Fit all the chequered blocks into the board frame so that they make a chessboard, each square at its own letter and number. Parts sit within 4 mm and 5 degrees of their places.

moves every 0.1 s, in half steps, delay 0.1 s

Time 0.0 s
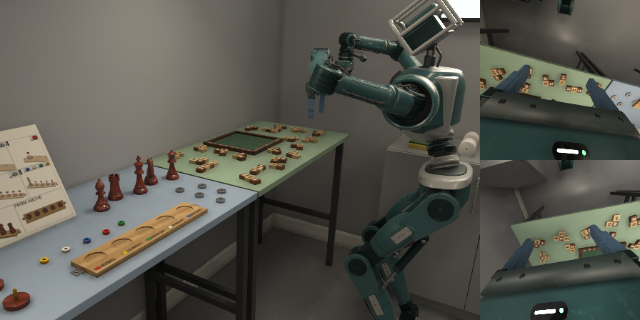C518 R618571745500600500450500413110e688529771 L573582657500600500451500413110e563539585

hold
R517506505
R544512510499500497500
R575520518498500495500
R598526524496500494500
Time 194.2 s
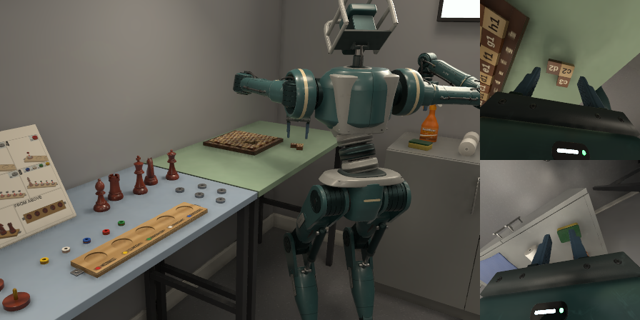C518 R703590728501600501434500575034e738565669 L568628742500600499598500481073e503561708

L501516498503502499500
L501524498
L498526499
L498526499
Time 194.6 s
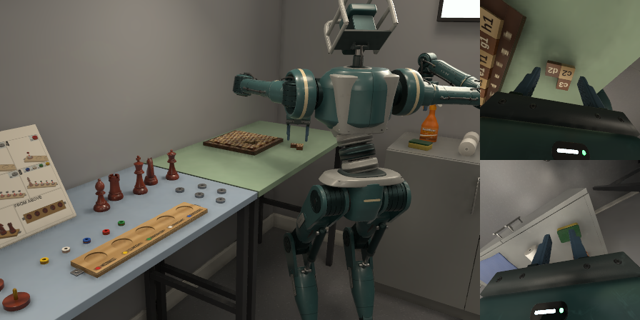C518 R703590728501600501434500575034e738565669 L568632742500600500598500480073e503562707

L500522500
L500516500
L500510500
hold
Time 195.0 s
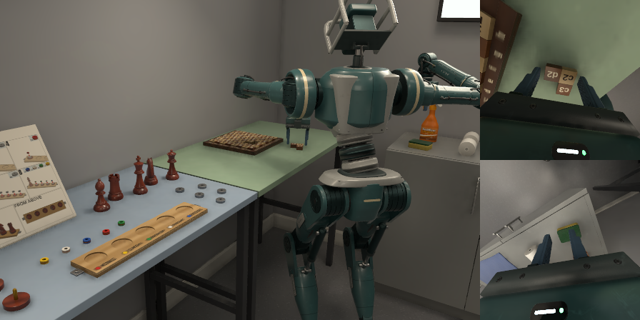C518 R703590728501600501434500575034e738565669 L568636742500600500598500480073e503565707

hold
L500500500500500500474
hold
hold
hold
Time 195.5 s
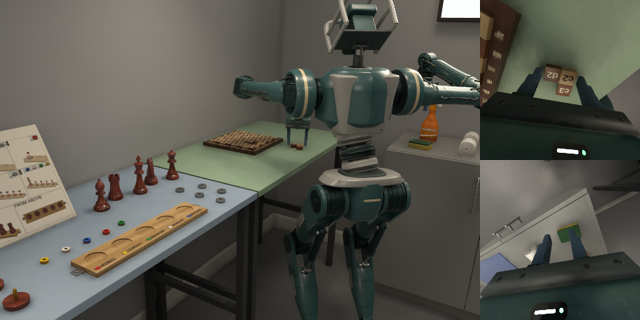C518 R703590728501600501434500575034e738565669 L568636742500600500598500480060e503565707

hold
hold
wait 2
L500490500
L497478501500502500500
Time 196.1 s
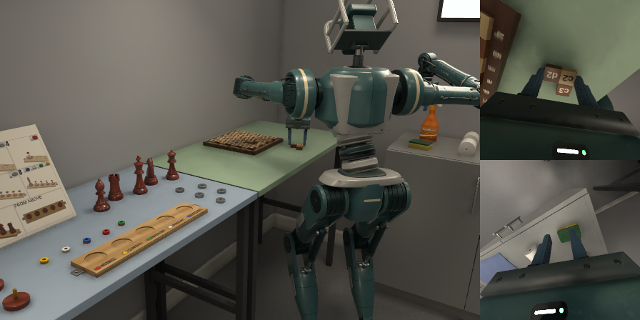C518 R703590728501600501434500575034e738565669 L568636742500600500598500480058e504565707

L487468499500514500500
L473464497500530500500
L454464496500550500500
L437468495498566499500
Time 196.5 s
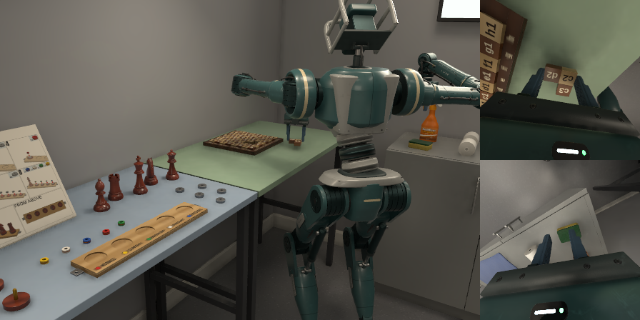C518 R703590728501600501434500575034e738565669 L565630742500600500595500469058e501562705

L431476495498576499500
L426486495500580500500e455486453
L427494493500580500500e460492455
L427498493500582500500e463498454
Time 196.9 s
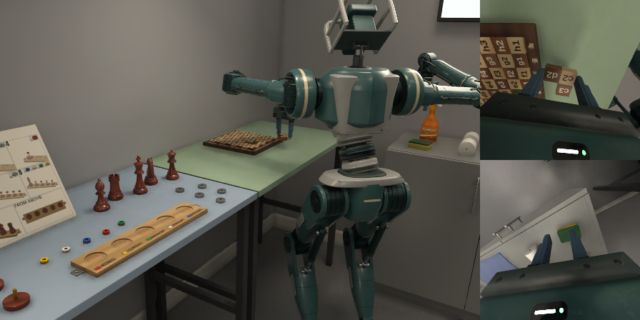C518 R703590728501600501434500575034e738565669 L550625740501600499565499424058e491559696

L426500495500582500500e468496456
L424502494499582502500
L426500495500582500500
L429504494500580500500
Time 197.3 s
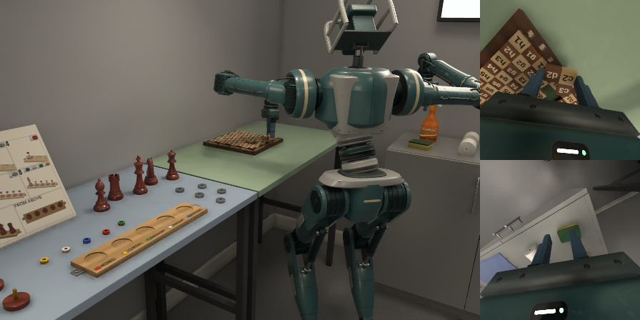C518 R703590728501600501434500575034e738565669 L534625739501600499509499400058e483558686

L433506494500572500500
L443508496499562502500
L462506497499542502500
L479506498500524500500
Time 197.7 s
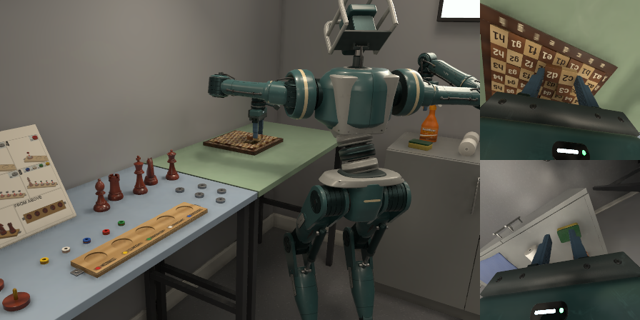C518 R703590728501600501434500575034e738565669 L520626738501600498457499410058e478559677

L491506501500510500500
L497508501
L500506500
L500504500
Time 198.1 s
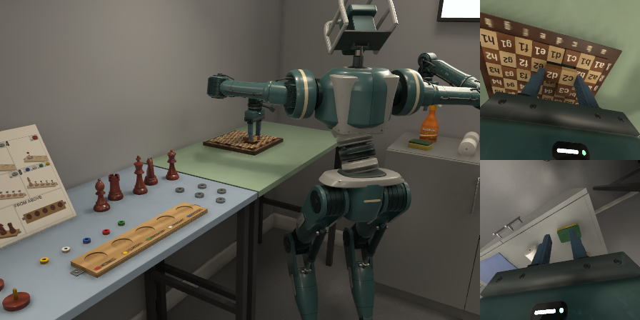C518 R703590728501600501434500575034e738565669 L517627738500600498447499415058e478560676

hold
L500502500
hold
hold
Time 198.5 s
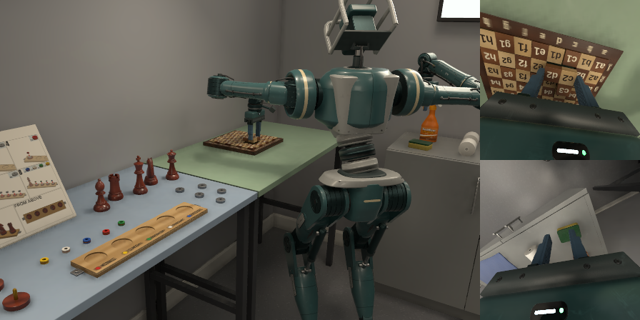C518 R703590728501600501434500575034e738565669 L517628738500600498447499415058e478560676

hold
L500502500500502500500
L500506500
L500508500501500498500
L500508500
L500506500
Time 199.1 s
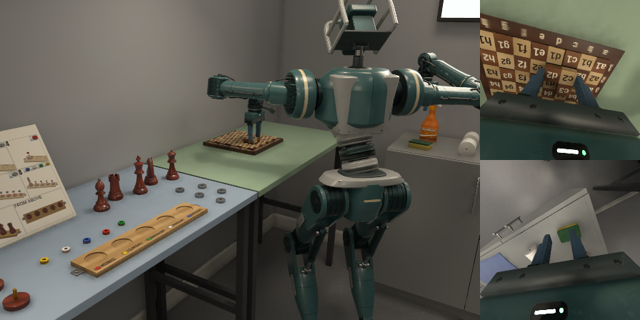C518 R703590728501600501434500575034e738565669 L517629738501600498447499415058e478561676

L500506500
L500508500
L500508500
L500508500
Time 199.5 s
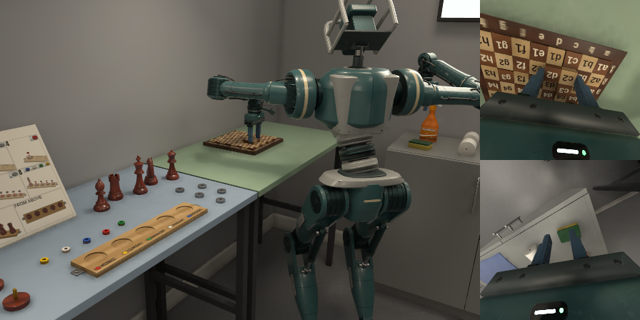C518 R703590728501600501434500575034e738565669 L517631738501600499447499415058e478561676

L500508500
hold
L500502500
L501502498
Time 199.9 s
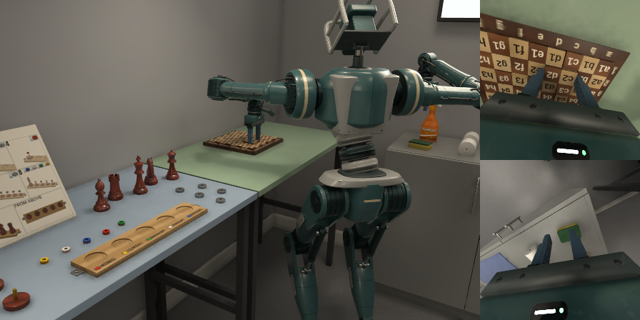C518 R703590728501600501434500575034e738565669 L517632738501600499447499415058e478562676

L501502498500500500510
L500502500500500500506
hold
hold
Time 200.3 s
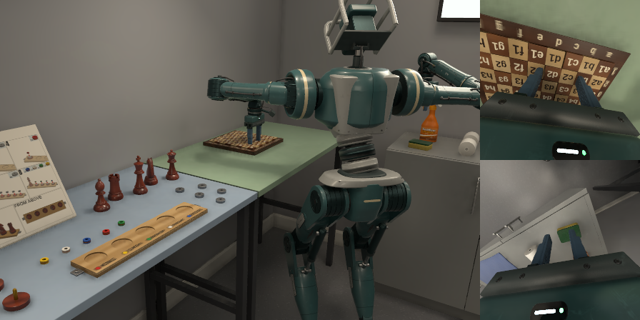C518 R703590728501600501434500575034e738565669 L517633737501600499447499415064e478562676

hold
hold
R500500500500500500540 L500476500
R500500500500500500540 L500448500
R500500500500500500540 L501428503e501466498
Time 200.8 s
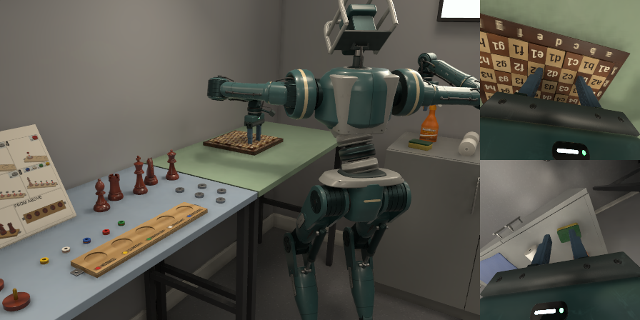C518 R703590728501600501434500575039e738565669 L517631738501600498447499415064e478562676

R500500500500500500540 L504416506e502462501
R500500500500500500540 L508412508499500502500
R500500500500500500540 L510410508499500502540
R500500500500500500535 L511412511500500500540
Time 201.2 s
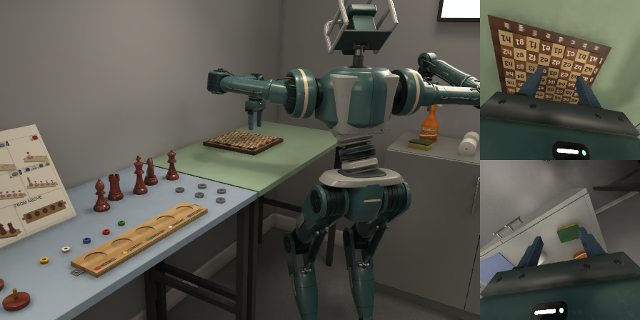C518 R703590728501600501434500575075e738565669 L518613738501600499447499415064e478555676

L510412513500500500540
R500500500 L511412511500500500533
L511414511
L509418510501500503500
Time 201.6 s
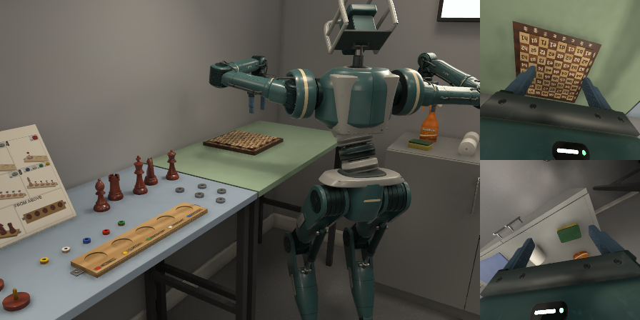C518 R703590728501600501434500575110e738565669 L520594741501600499447499415095e480548679

L509426510
L506446507e513472510
L503468503
hold
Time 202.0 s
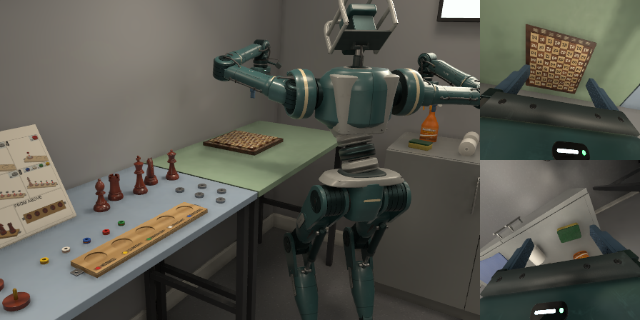C518 R703590728501600501434500575110e738565669 L522578743499600500446499416110e483542682

hold
L500500500
hold
hold
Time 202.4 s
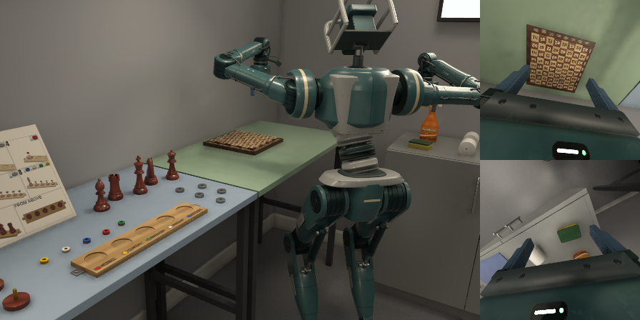C518 R703590728501600501434500575110e738565669 L522577743499600499446499416110e484541682

hold
hold
hold
hold
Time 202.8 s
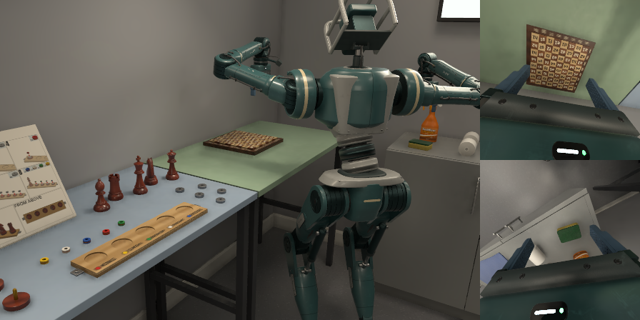C518 R703590728501600501434500575110e738565669 L522577743499600499446499416110e484541682

hold
hold
hold
hold
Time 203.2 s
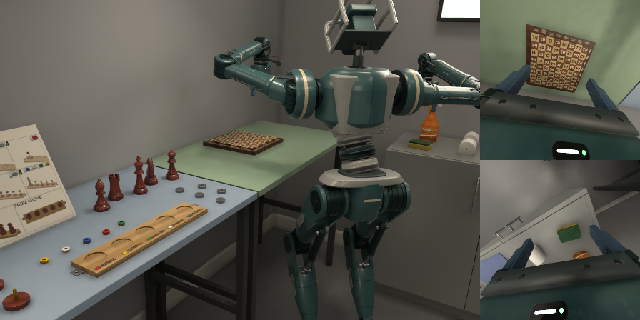C518 R703590728501600501434500575110e738565669 L522577743499600499446499416110e484541682

done
